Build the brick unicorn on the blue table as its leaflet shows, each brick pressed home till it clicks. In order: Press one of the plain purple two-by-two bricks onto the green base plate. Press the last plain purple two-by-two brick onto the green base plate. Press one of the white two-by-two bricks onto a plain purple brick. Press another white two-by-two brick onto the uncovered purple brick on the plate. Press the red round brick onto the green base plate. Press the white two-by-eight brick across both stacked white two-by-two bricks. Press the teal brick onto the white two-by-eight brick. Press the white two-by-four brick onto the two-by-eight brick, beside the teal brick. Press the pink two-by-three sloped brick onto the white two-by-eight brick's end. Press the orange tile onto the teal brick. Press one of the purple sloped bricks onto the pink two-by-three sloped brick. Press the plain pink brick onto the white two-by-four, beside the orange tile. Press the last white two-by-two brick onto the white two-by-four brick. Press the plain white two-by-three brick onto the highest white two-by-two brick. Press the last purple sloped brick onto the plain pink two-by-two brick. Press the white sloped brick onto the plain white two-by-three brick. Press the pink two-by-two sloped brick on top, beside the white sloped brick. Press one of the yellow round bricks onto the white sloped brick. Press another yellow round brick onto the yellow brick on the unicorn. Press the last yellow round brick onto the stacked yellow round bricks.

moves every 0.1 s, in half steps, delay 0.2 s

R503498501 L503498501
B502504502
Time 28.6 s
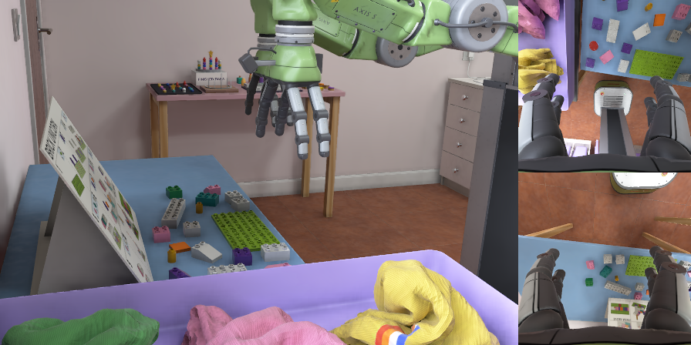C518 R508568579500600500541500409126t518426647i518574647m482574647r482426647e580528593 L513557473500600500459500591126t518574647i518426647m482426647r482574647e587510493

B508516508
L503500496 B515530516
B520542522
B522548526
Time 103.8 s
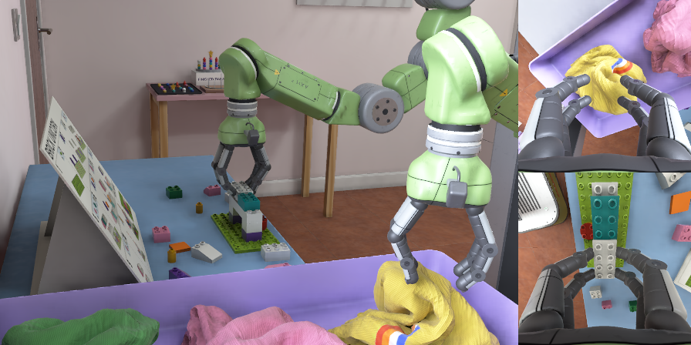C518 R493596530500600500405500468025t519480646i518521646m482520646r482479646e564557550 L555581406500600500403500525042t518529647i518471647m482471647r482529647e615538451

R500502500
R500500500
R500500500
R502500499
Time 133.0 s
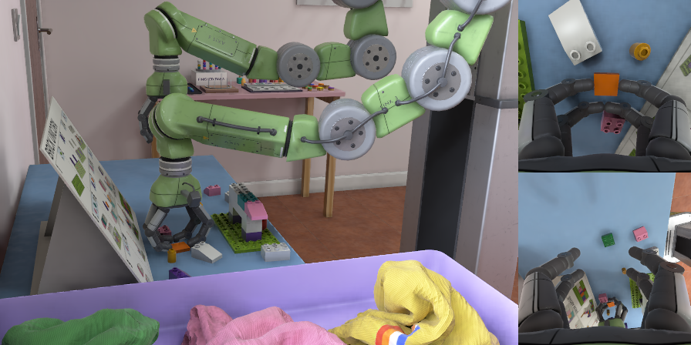C518 R450581574500600500599500512070t519457647i518543646m482543646r482458646e524539581 L463619503500600500413500450030t518525630i518479630m482493630r482507631e540557496

L502502499
Lt500494499i500507498m500504498r500495498
hold
Lr500496498
hold
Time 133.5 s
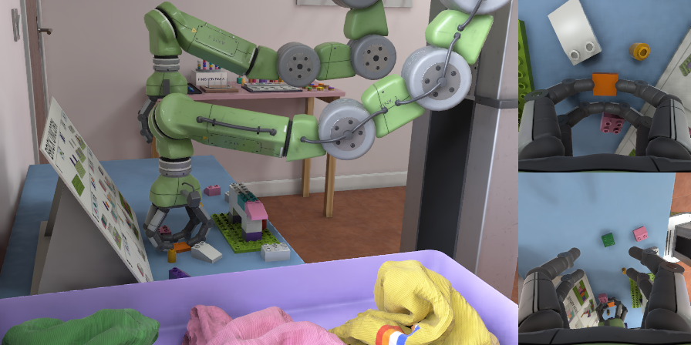C518 R450581574500600500599500512070t519457647i518543646m482543646r482458646e524539581 L463619503500600500413500450026t518521630i518479630m482494630r482506630e540557496

L504498498
L502492499
L502488499
L502484499
L502480499
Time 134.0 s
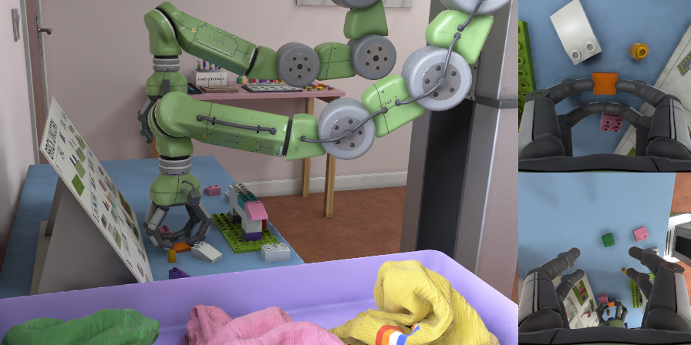C518 R450581574501600500599500512070t519457647i518543646m482543646r482458646e524539581 L463618503500600500413500450025t518520631i518479631m482494630r482506630e540557496

L503480501
L502486499
L502494499
hold
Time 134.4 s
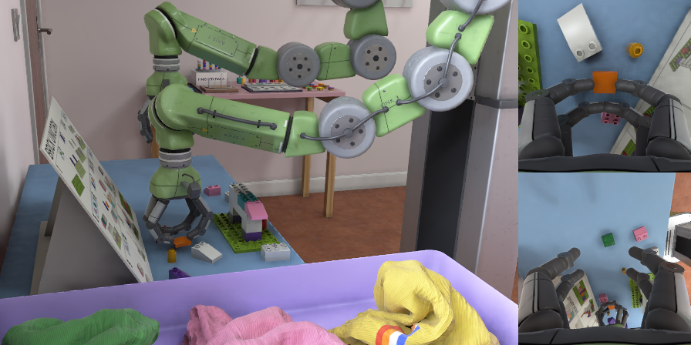C518 R450581574501600500599500512070t519457647i518543646m482543646r482458646e524539581 L463615503500600500413500450025t518520631i518479631m482494630r482506630e540556496

hold
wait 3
L503484501
L505466502
L521442509501504502500
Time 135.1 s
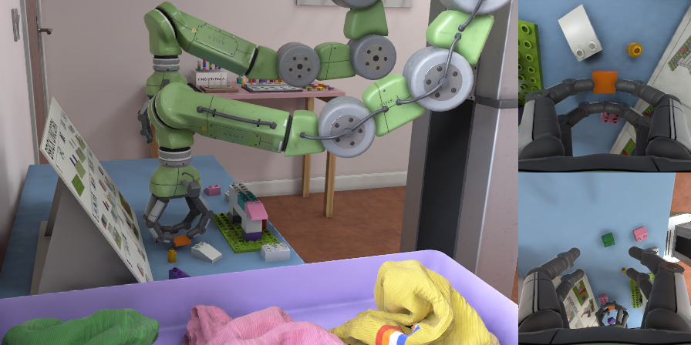C518 R450581574500600500599500512070t519457647i518543646m482543646r482458646e524539581 L463614503500600500413500450025t518520631i518479631m482494630r482506630e540556496

L538428521501508502500
L558426533503510501500
L574432542502514499500
L584444548502516499500
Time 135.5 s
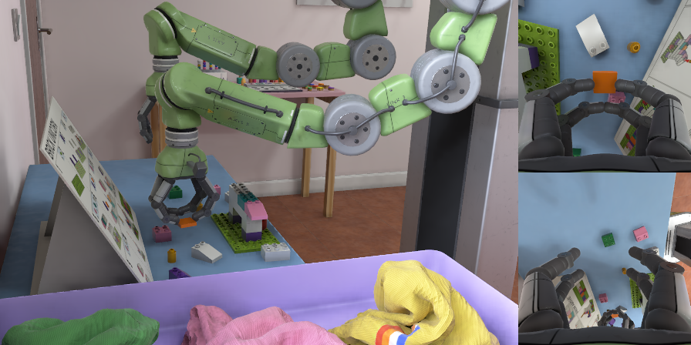C518 R450581574501600500599499512070t519457647i518543646m482543646r482458646e524539581 L467603505499600500412499453025t518520631i518479631m482494630r482506630e543555496

L587456549503516501500
L584472548504516500500
L575486544504514498500
L552504529501510497500
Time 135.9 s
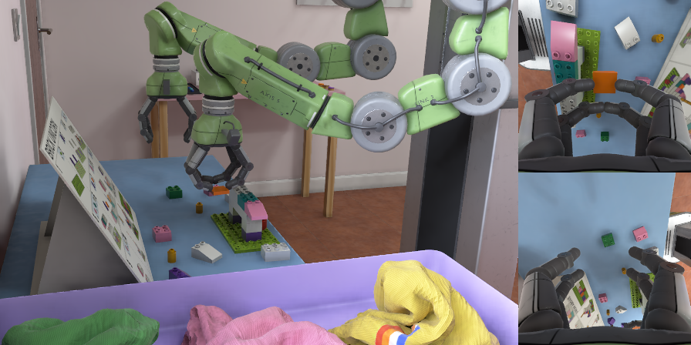C518 R450581574501600500599499512070t519457647i518543646m482543646r482458646e524539581 L483591515497600502407498462025t518520631i518479631m482494630r482506630e556554498

L531520515501506497500
L514524506
L505516502
hold
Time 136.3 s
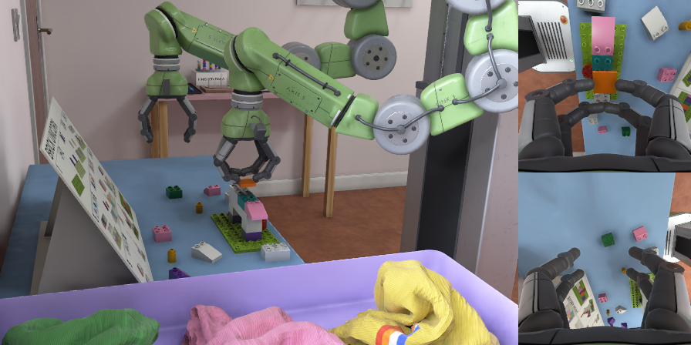C518 R450581574501600500599500512070t519457647i518543646m482543646r482458646e523539581 L495591521498600503405499470025t518520631i518479631m482494630r482506630e565555498

Le512472496
hold
hold
hold
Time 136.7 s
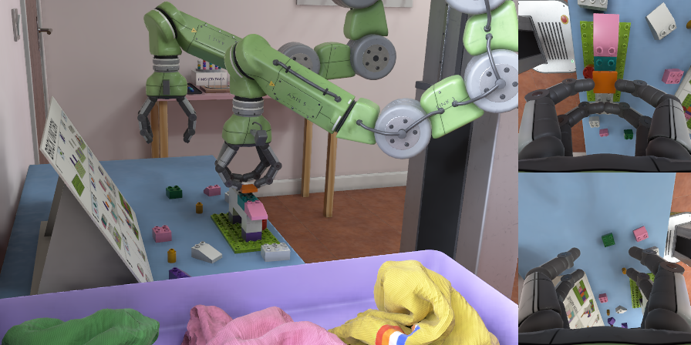C518 R450581574500600500599500512070t519457647i518543646m482543646r482458646e523539581 L495593521498600504405499470025t518520631i518479631m482494630r482506630e566557498

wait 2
L502504499
L500508500
L501508502
L503506501e504496498
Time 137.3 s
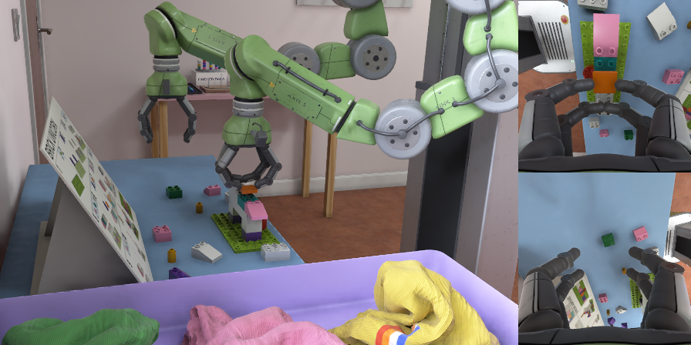C518 R450581574500600500599500512070t519457647i518543646m482543646r482458646e523539581 L495594521498600503405499470025t518520631i518479631m482494630r482506630e566557498

L504506498e504496498
L504506498e502502499
L502506499e500506500
L502506499e500504500
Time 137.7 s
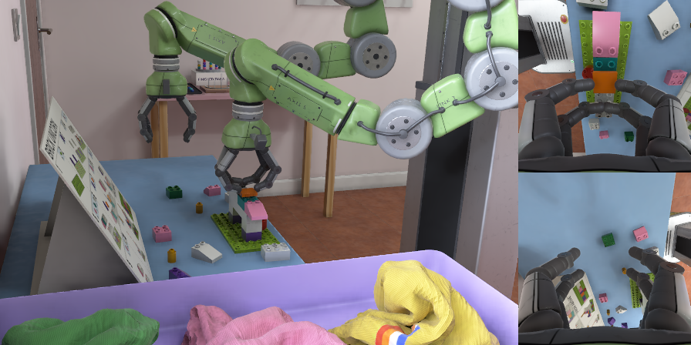C518 R450581574500600500599500512070t519457647i518543646m482543646r482458646e524538581 L495596522498600504405499470025t518520631i518479631m482494630r482506630e566557498

L502508499e500504500
L502510499e502506499
Le502504499
hold
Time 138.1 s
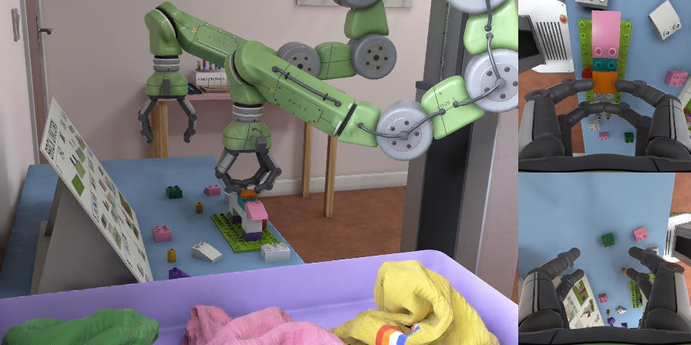C518 R450581574500600500599500512070t519457647i518543646m482543646r482458646e523539581 L495597522498600503405499470025t518520631i518479631m482494630r482506630e566558498

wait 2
L502502499t500498499i500503499m500502499r500498499
L502500499t500499500i500501500m500501500r500499500
Lt500501500i500499500m500499500r500501500
R503496496 L502498499t500502500i500498500m500498500r500502500
R503488489500494500500 L502496499t500503500i500497500m500498499r500502499
R508480477500486500500 L502494499t500503500i500497500m500496500r500504500
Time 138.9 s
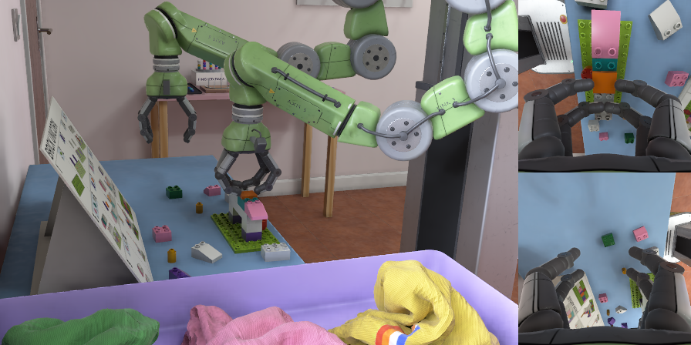C518 R450581574500600500599500512070t519457647i518543646m482543646r482458646e523539581 L495597522498600503405499470025t518520631i518478631m482493630r482507630e566558498

R514478450500472500500e501496486 L503484501t500507500i500492500m500485500r500515500
R521482423500458500500 L503470496t500510501i500487506m500480501r500521501
R521488407500450500500 L501452481t500512506i500484514m500478505r500523505
R524494401500446500500 L501442463t500513512i500482514m500483510r500517510
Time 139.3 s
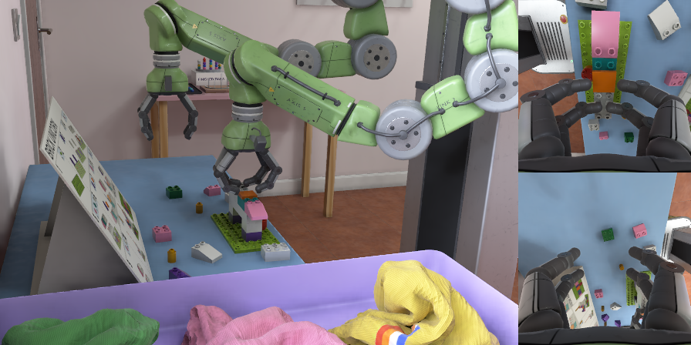C518 R451578569500600500597500523070t519457647i518543646m482543646r482458646e524537580 L495595522498600504405499470034t518525631i518474631m482487630r482513630e566557498

R525500398500442500500 L502444436t500511513i500488509m500488512r500512512
R525504398498442501500e496508466 L505454411t500505508i500495504m500490510r500510510
R525506398497444499500 L508464400497500499500t500501502i500501501
R524508399498444501500 L509470398t500501500i500504500
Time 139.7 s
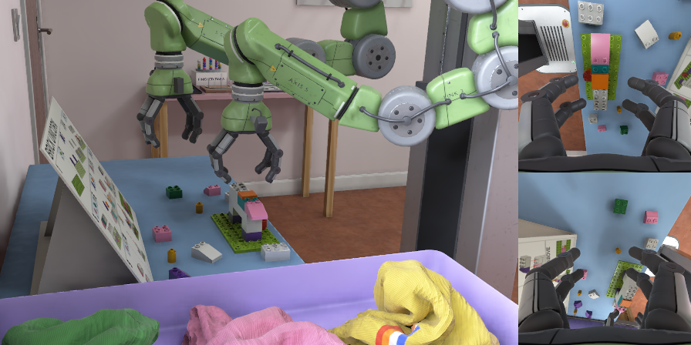C518 R455576551500600501584499555070t519457647i518543646m482543646r482458646e524536573 L495586516498600504405499470068t518539640i518455645m482465638r482536638e566550496

R524512399498442501500 L511476397t500500499i500505498
R524514399498442501500 L514480395497500499500t500501500
R524516401498444501500 L519484395e503486480
R524518401497444499500 L522488396497500499500e501492481
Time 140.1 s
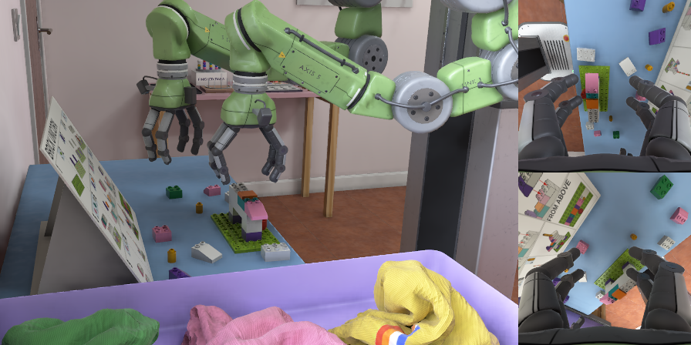C518 R459578529500600501553499585070t519457647i518543646m482543646r482458646e523536565 L496578495498600503405499470072t518543645i518454647m482457645r482543646e569543491

R523520402497444499500 L524490397e500492479
R523522402498444501500 L527492397497500499500e501492481
R524528404498446501500e492490446 L532496399e498496479
R522532405498446501500e491494444 L535498400496500497500e498496479
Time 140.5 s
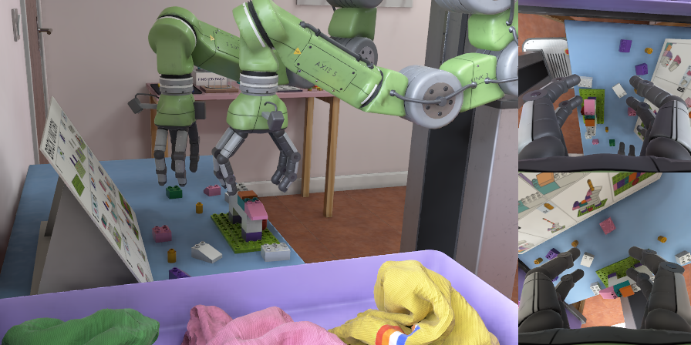C518 R464583504501600501508499600070t519457647i518543646m482543646r482458646e520536554 L500575469498600503405499470070t518543645i518457645m482457646r482543646e570540487

R520536406496446502500 L538500401e497496477
R520542410496448500500 L538504405
R519550420497454499500 L538508414496500500500
R515558433498462501500 L537514424
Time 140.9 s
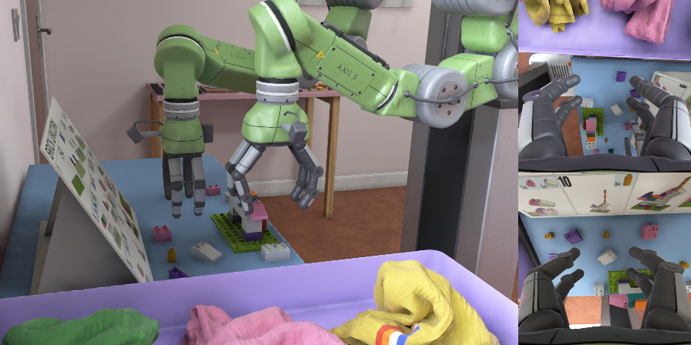C518 R469590483500600501467499595070t519457647i518543646m482543646r482458646e518534541 L507575447500600502405500470070t518543645i518457645m482457646r482543646e570539482

R508554460496476502500 L527516445
R504544482496490502500 L519516467
R499530498 L512514484
R499516503 L507510496
